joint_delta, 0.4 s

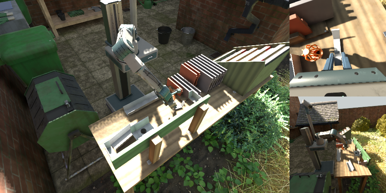R joints -141 -72 -138 101 -30 18 114, 585 37 48, 15 48 -87, 95 -30 1, 22. Torso joints 577. Base. Camera 1015 -572 965, -52 40 -75, 60 80 1

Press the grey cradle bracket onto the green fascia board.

R570548510542525501505478 B500500500
